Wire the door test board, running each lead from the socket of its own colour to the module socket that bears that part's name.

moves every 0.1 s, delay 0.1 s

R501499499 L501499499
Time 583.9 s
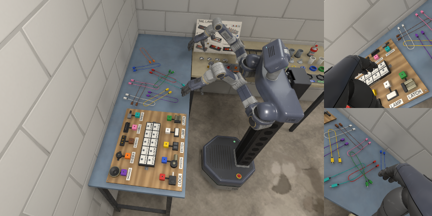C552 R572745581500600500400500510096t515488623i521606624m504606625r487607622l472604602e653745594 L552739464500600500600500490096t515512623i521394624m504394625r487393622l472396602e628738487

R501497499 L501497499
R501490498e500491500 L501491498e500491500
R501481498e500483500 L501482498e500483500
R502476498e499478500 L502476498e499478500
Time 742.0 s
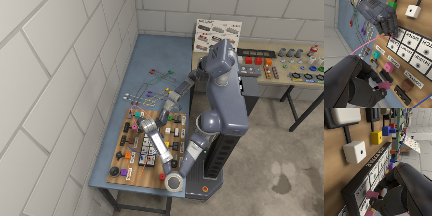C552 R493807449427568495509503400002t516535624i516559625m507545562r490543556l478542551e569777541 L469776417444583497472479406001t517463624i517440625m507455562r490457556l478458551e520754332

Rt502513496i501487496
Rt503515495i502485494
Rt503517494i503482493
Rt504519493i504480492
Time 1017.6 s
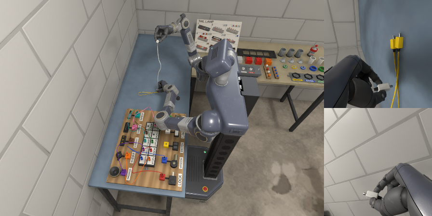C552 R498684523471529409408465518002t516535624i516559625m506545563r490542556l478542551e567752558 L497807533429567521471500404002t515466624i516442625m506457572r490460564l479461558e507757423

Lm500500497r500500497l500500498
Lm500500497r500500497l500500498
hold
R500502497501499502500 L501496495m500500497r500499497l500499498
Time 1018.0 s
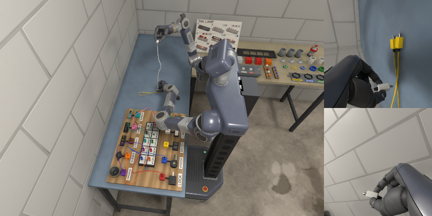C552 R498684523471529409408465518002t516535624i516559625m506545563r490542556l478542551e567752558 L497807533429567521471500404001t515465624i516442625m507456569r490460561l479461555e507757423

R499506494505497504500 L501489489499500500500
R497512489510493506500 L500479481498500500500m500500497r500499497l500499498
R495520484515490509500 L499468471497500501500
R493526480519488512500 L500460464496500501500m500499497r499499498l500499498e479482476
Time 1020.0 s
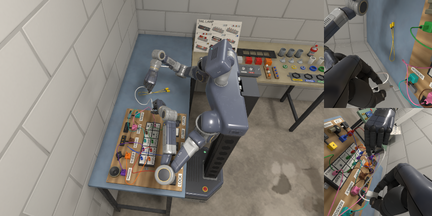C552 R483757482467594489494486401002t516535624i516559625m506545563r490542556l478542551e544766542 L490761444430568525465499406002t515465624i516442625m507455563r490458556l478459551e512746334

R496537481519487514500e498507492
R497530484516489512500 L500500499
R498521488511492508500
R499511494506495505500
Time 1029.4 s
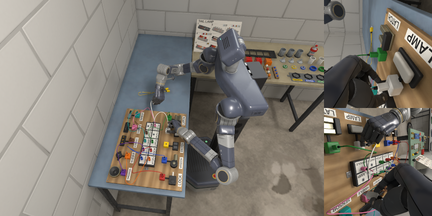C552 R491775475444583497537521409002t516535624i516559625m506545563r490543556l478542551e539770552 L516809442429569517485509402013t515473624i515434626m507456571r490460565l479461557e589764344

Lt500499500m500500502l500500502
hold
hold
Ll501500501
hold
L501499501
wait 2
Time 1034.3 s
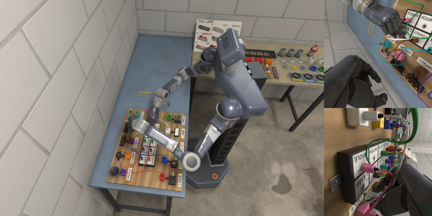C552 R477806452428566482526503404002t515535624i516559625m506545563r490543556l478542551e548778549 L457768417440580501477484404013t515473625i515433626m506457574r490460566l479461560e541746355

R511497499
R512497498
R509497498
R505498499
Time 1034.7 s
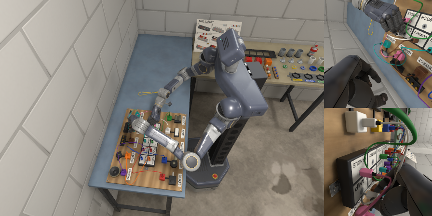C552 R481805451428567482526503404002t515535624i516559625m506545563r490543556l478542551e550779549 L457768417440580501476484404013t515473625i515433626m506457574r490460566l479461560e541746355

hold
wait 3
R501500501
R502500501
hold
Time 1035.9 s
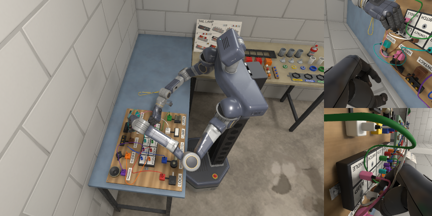C552 R482805451428567482526503404002t515535624i516559625m506545563r490543556l478542551e551780549 L457768417440580501476484404013t515473625i515433626m506457574r490460566l479461560e541746355

R501503501
R501503501
R501503500
R501504500
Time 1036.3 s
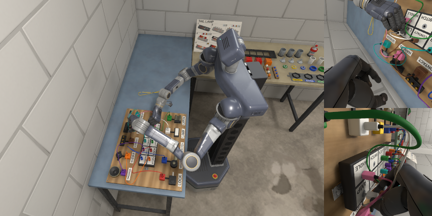C552 R482806451428567482526503404002t515535624i516559625m506545563r490543556l478542551e551780549 L457768417440580501476484404013t515473625i515433626m506457574r490460566l479461560e541746355

R501504500
R501503500
hold
R500502501
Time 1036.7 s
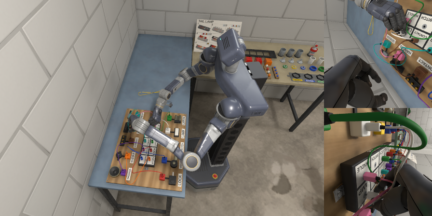C552 R482807451427566482526502404002t514535624i516559625m506545563r490543556l478542551e551780549 L457768417440580501477484404013t515473625i515433626m506457574r490460566l479461560e541746355

hold
Rt503517494i503483494
R499504503t504526489i505475489m500500501l500500501
R498506505t505528487i506472487
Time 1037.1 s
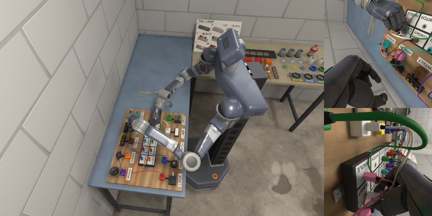C552 R482807451427566482526502404001t513536624i516559625m506545563r490543556l478542551e552780549 L457768417440580501477484404013t515473625i515433626m506457574r490460566l479461560e541746355

R497508507
R497510508t505527488
R496511508m500500499l500500499
R496510507
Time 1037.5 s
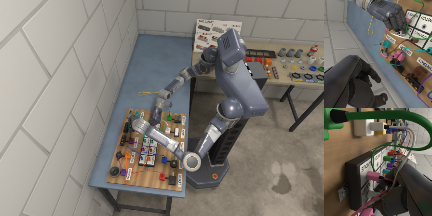C552 R482809452427566481527501404000t514538624i515560626m507545563r490543556l478542551e552780550 L457768416440580501477484404013t515473625i515433626m506457574r490460566l479461560e541746355

R496509507
hold
hold
R498504504
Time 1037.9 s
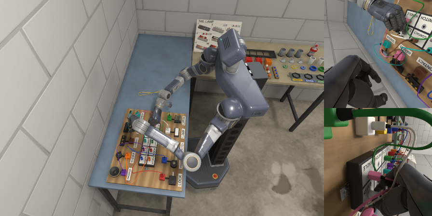C552 R481809452427566480527501404000t513539623i515561626m507545562r490543556l478542551e552780551 L457768416440580501477484404013t515473625i515433626m506457574r490460566l479461560e541746355

R500500501
R501498500
R501497500
R501497500
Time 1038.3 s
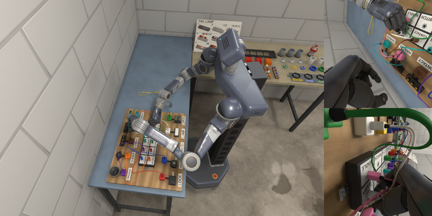C552 R481809452428567482526502404000t514538623i515561626m507545562r490543556l478542551e552780550 L457769417440580501476484404013t515473625i515433626m506457574r490460566l479461560e540746355

hold
hold
hold
R501499501
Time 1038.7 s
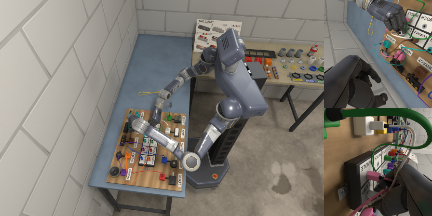C552 R481809452428567482526503404000t514538624i515560626m507545562r490543556l478542551e552780549 L457768417440580501476484404013t515473625i515433626m506457574r490460566l479461560e541746355

R501499501500500500500
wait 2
Rt504527488i506470486
Rt503521491i505476489m500500502r500500501l501500501
Rt502506497i502490496m500498506r500499504l501498505
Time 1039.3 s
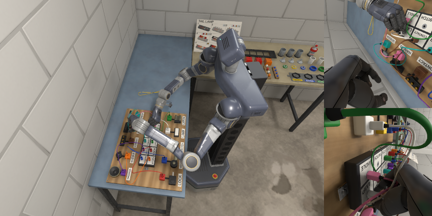C552 R481809452428567482527503404000t515538624i515560626m507545562r490543556l478542551e552780550 L457768417440580501476484404013t515473625i515433626m506457574r490460566l479461560e541746355

Rt501492500i500503499m500499507r500498509l501497506
Rt500490501i499506500m500499509l501498507
Rt500490501i499507500
R502500500t500494501m500500505r500500502
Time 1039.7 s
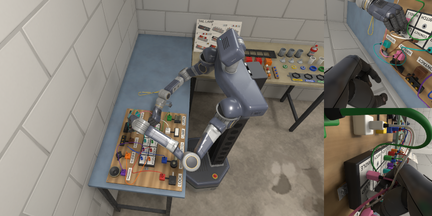C552 R481809452428567482526503404008t515530624i515564625m507543571r490541564l479539558e552780549 L457768417440580501476484404013t515473625i515433626m506457574r490460566l479461560e541746355

Rt500498500i500501500r500499501l500500501
Rl500500501
Rt500501500
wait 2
R503493501 L509497504501498500500
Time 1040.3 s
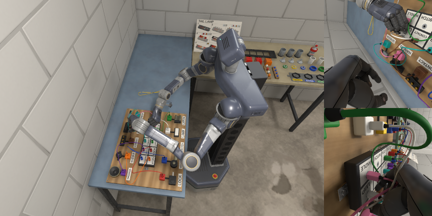C552 R481809452428567482526503404013t515527624i515567625m507544574r490540566l478539559e552780549 L457768417440580501476484404013t515473625i515433626m506457574r490460566l479461560e541746355

R505486501 L519495510501496500500
R510475503 L532493517500493500500
R516467505 L543491524501492499500e511501491
R521463509499502498500 L550491527502495499500e511502492
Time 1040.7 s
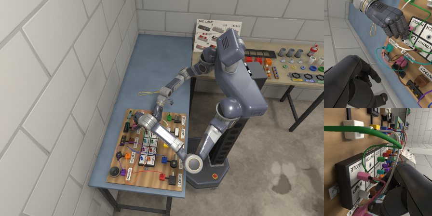C552 R484801453428567482526503404013t515527624i515567625m507544574r490540566l478539559e552780550 L467766422440580497484485402013t515473625i515433626m506457574r490460566l479461560e544747353

R523464515498503495500 L552494528502499500500e510505494
R515468524497507489500 L552499528503505500500e511510496
R507472530496510483500 L552501527504510500500e512514498
R499474535495513480500 L554501524505509500500e514516499
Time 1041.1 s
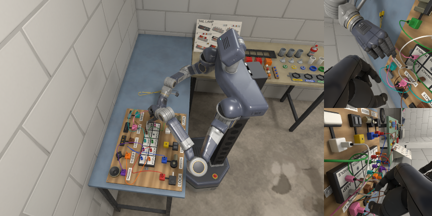C552 R492786461435575485519496402013t515527624i515567625m507544574r490540566l478539559e554778554 L490764435440580502482489402013t515473625i515433626m506457574r490460566l479461560e549750350

R494476538495514478500 L555500522506506500500e515515498
R494479540494514476500 L554497519506503500500
R495482541494513476500 L550496516505501500500
R497488542494512476500 L539497512504500499500
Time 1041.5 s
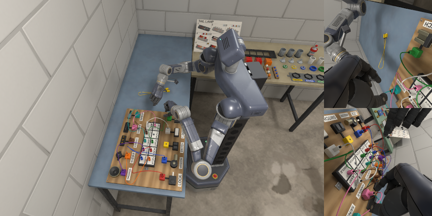C552 R491777478462592488495485401013t515527624i515567625m507544574r490540566l478539559e552771561 L514764444440579513474497403013t515473625i515433626m506457574r490460566l479461560e555756349

R499495543494510475500 L525499508503500499500
R500501543494509474500 L512500504
R501506543493508474500e509493509
R503514542494509475500e510495508
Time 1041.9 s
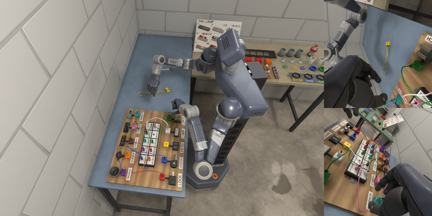C552 R492776497497598482473482405013t515527624i515567625m507544574r490540566l478539559e555768565 L523763447440578516475500403013t515473625i515433626m506457574r490460566l479461560e558759349

R504520540495509475500e509499505 L501499500
R504525538495510475500e507501502
R504529537495511475500e506501501
R504529535495510476500e503500501
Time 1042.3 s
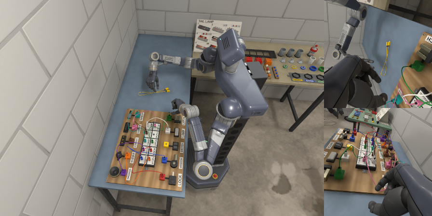C552 R494785515531590470453487413013t515527624i515567625m507544574r490540566l478539559e559767568 L523763447440579516474500403013t515473625i515433626m506457574r490460566l479461560e558759349

R504527532496509478500
R503520524498507484500
R502512515499504490500
R502506507499502495500
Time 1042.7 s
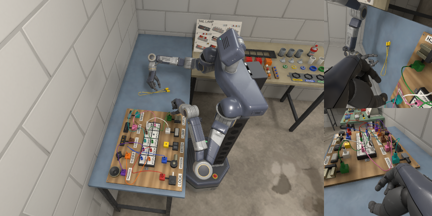C552 R496795527551576460440498420013t515527624i515567625m507544574r490540566l478539559e560767568 L523763448440579516474500403013t515473625i515433626m506457574r490460566l479461560e558759349

hold
R501499500501500500500
hold
R501499499 B500499499
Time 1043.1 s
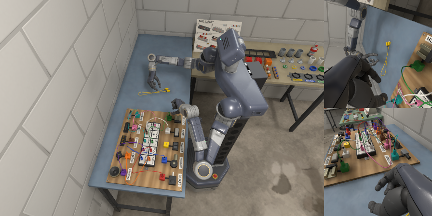C552 R497796528553574459439500420013t515527624i515567625m507544574r490540566l478539559e559767568 L523763447440579516474500403013t515473625i515433626m506457574r490460566l479461560e558759349

B499492494
B498480485
B496467476
B494456468
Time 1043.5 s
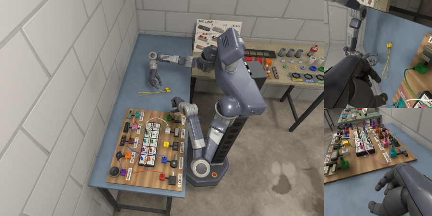C552 R499795536552575459437501422013t515528624i515567625m507544574r490540566l478539559e562767573 L522763454441578519471501404013t515473625i515433626m506457574r490460566l479461560e555759354

B492449463
B492447461
B493449463
B494456468
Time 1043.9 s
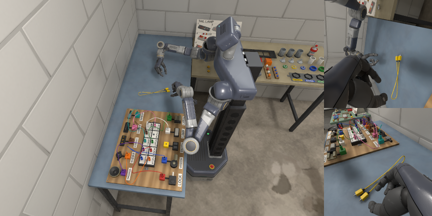C552 R510796573547574452429500430013t515528624i515567625m507544574r490540566l478539559e576767598 L524763489443579524461500408013t515473625i515433626m506457574r490460566l479461560e545759382

B495467475
B497480484
B499492494
hold
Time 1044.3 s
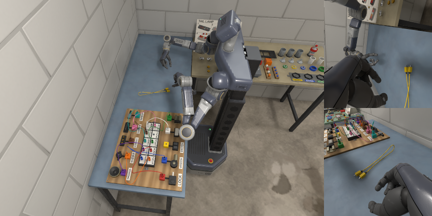C552 R519796592543574449424499435013t515527624i515567625m507544574r490540566l478539559e588767616 L527763507445579528455500411013t515473625i515433626m506457574r490460566l479461560e541759402

hold
hold
hold
hold
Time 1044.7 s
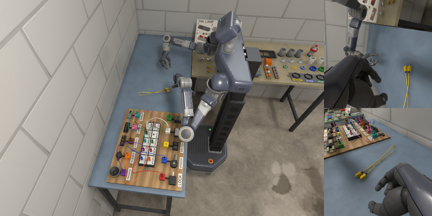C552 R518796590544574449424500435013t515528624i515567625m507544574r490540566l478539559e588767616 L526763505445579528455501411013t515473625i515433626m506457574r490460566l479461560e541759403

hold
hold
hold
R497501491500496500500
